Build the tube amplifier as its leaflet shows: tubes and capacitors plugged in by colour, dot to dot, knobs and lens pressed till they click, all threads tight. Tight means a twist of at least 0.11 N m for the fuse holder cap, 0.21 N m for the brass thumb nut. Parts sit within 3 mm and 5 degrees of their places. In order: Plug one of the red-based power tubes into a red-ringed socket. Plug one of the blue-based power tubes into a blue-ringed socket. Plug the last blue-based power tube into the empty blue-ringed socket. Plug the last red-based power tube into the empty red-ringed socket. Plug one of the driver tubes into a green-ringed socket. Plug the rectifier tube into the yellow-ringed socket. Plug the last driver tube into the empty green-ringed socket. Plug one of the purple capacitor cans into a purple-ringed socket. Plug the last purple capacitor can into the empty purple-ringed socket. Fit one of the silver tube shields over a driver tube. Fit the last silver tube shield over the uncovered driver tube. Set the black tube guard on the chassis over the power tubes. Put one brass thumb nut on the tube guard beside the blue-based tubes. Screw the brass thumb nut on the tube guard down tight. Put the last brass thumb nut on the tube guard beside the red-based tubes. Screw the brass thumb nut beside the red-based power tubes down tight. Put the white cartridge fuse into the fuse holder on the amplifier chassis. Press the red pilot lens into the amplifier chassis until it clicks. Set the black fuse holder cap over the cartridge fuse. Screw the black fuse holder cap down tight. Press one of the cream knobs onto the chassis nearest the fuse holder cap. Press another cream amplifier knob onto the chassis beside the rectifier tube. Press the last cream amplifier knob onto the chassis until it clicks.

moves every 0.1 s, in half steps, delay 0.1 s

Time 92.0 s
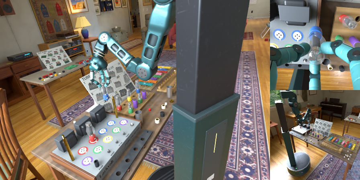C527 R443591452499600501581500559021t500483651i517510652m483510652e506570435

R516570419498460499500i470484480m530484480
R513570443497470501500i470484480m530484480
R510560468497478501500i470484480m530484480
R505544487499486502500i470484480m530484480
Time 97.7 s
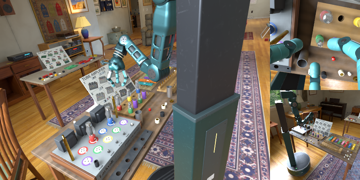C527 R463599473490599502578507562045t500469652i527516653m474515653e519573435

R539522610501520491500
R541522611499518490500
R539522610496514491500
R540522608495514492500
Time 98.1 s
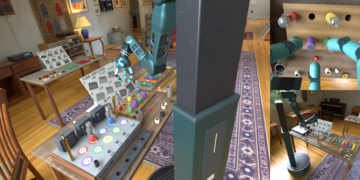C527 R472604497496600502587503550045t500469652i527516653m474515653e517570447

R540524608497516493500
R540528608499518497500
R540532605501518498500
R535536593503514499500
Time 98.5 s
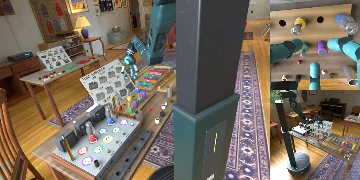C527 R481609520499600499592501539045t500469652i527516653m474515653e516562463

R528538577503510499500
R519538553502508501500
R512536531503506499500
R505526515503504499500
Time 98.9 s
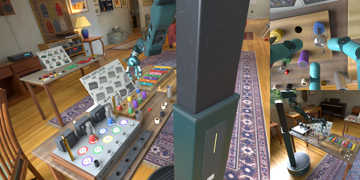C527 R486618535499600499595501532045t500469652i527516653m474515653e518553476

hold
hold
hold
R498504499i499499500m501500500
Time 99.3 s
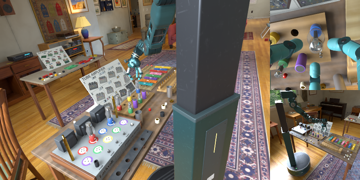C527 R487620536500600500595500531045t500469652i527516653m474515653e518552478

R500516500t500504501i495497500m505497500
R500528500
R500532500t500505500i495497500m505497500
R500528500t500506500i495497500m505497500
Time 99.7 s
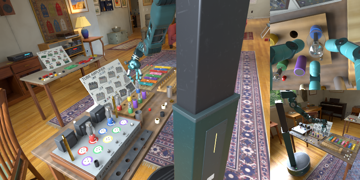C527 R487624536500600500595500531037t500473653i523513653m478513653e518551479

R499516502t500506500i495497500m505497500
R500506500t500505500i495497500m505497500
R500502500t500506500i495497500m502499500
Rt500506499i499500499m500500499
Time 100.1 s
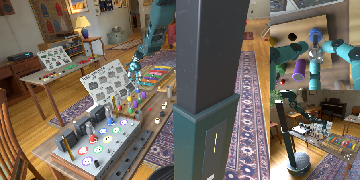C527 R487627536500600500595500531026t500479653i519511653m482511653e517550480

Rt500506500m500500499
Rt500508496i487493494m513492494
Rt500515491i476486486m525486486
R500498500t500521486i468482478m532482478
